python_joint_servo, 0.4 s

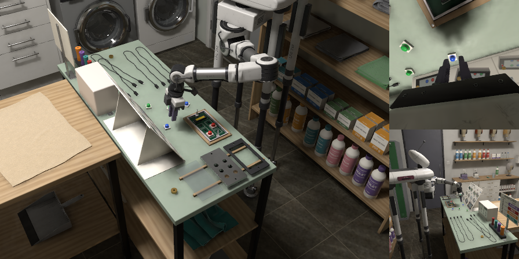R joints -62 103 90 122 82 76 -33, 673 -16 71, 11 -7 -99, 46 89 -1, 23. Torso joints 625. Base. Camera 1744 911 1287, -59 -44 -68, -61 79 2
arm.servo_j([-1.077, 1.806, 1.567, 2.132, 1.434, 1.332, -0.582])
arm.gripper.move(0.023)
torso.move(0.625)
base.move(0.000, 0.000, 0.000)

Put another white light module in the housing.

arm.servo_j([-1.004, 1.788, 1.607, 2.090, 1.474, 1.307, -0.604])
